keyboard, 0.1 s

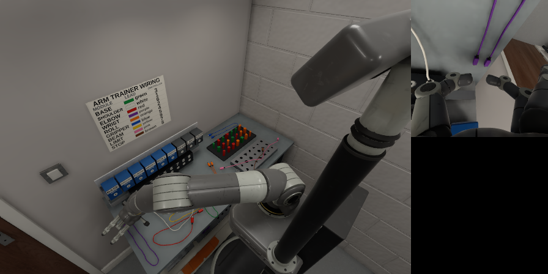R -437 1014 481, -47 86 18, -51 -9 -86, 26, tips 0 -26 158, 30 125 157, 0 24 160, -30 124 157. Base. Camera 1084, -1 67 74, 100 2 0

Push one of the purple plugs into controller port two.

> a6 f5 w4
